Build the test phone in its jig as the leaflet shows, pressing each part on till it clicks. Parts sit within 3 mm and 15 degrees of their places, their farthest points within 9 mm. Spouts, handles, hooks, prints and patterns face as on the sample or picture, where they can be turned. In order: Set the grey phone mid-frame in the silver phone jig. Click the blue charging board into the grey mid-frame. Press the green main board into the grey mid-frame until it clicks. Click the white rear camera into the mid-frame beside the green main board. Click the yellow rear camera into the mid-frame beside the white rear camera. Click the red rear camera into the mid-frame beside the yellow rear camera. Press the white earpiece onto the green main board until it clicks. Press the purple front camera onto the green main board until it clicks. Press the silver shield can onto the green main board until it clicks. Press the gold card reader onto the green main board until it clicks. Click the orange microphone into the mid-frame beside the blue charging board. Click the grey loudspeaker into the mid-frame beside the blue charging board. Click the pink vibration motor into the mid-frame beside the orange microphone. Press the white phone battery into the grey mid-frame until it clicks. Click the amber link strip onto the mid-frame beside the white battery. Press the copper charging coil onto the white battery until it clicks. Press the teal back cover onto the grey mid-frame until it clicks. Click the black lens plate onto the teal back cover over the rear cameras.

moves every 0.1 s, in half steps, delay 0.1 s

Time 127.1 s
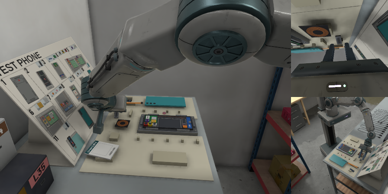C526 R473589408508568573400501510029e522501314

R502508503467490503500
R501506502467490503500
R500506500468492501500e524474565
R501502502480494500500
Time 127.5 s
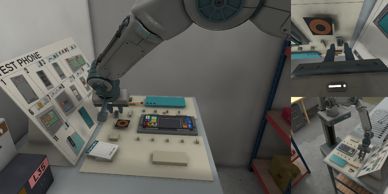C526 R473590409502582557400501503025e526492328

hold
hold
R500500500
hold
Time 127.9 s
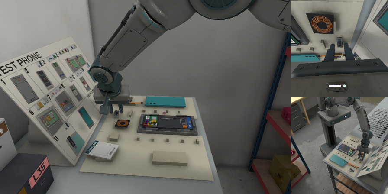C526 R473590409501587549400501500025e528490333

R498502501
R500508503
R499512506500502497500
R499510506
hold
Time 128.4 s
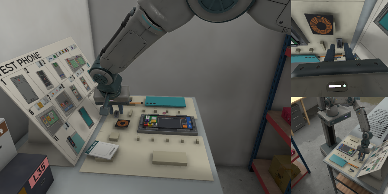C526 R473592410502587549400501501025e528491333

hold
R502500499500500500482
hold
R500500500
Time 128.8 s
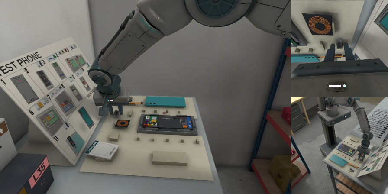C526 R473592410502587549400502501020e527492334

hold
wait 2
R500484500
R504468499498500501500
R521462494496500501500
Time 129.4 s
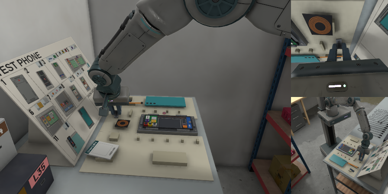C526 R473592410502587549400502501014e528492334

R544470489490502500500
R571482484483502501500
R590490479476504501500
R601494478474506502500
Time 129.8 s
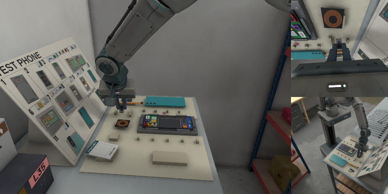C526 R480586408502590544400502502014e532481335

R602494475474506502500
R601496474474504502500
R602498475473504501500
R600502477473504501500
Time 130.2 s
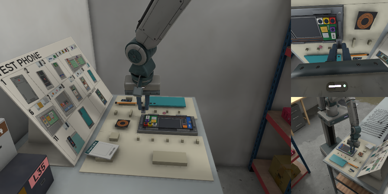C526 R500584403502596528400500505014e544466342

R600506477474504502500e564462544
R602508475474506502500e565468543
R597508476476506501500
R578510481480504500500
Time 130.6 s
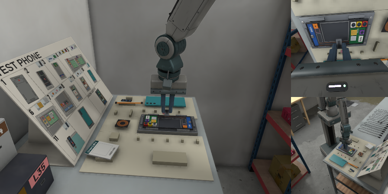C526 R520585398501599510400500508014e557458351

R555512486486502501500
R527510492
R510506497
hold
